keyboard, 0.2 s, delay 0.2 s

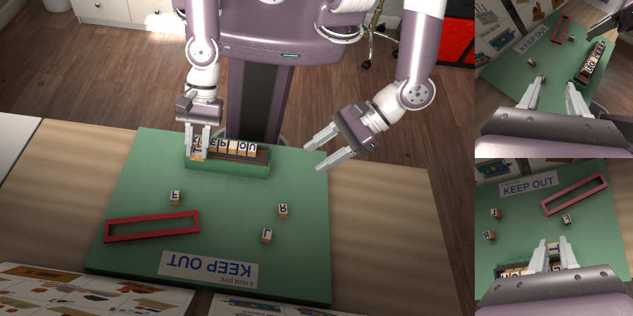R -60 624 471, -7 88 -48, -99 0 14, 25. L 201 584 435, -69 69 -22, -31 -1 95, 48. Base. Camera 765, 4 81 59, 100 -5 0

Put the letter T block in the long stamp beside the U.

R> d14 r4 w3 q8 x4
